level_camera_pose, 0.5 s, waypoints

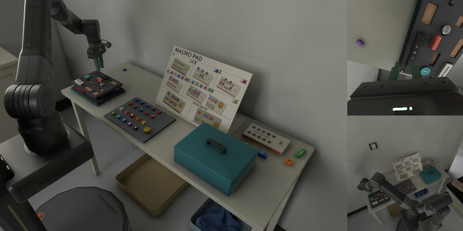R -420 665 1282, 0 100 -1, -32 -1 -95, 28. Base. Camera 759, -1 62 78, 100 1 0
R395666570500600499468499405028 B500500500

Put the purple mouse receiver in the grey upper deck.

R423677603500600500517500401028
